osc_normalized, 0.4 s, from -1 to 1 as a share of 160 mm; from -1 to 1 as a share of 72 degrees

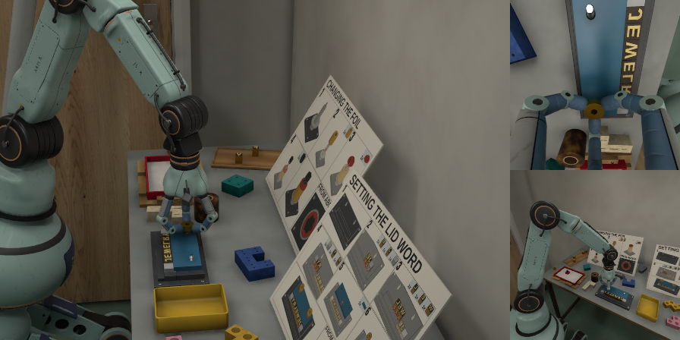R 295 -254 42, 0 0 -100, -84 54 0, 22, tips 0 -20 132, 16 8 132, -16 9 132. Base. Camera 182 -1805 901, 15 89 -42, 99 -16 1

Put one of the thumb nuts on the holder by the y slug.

[0.000, 0.003, 0.000, 0.000, 0.000, 0.107, 0.70, 0.000, -0.051, 0.020, 0.060, 0.043, 0.039, -0.061, 0.038, 0.038, 0.000, 0.000, 0.000]
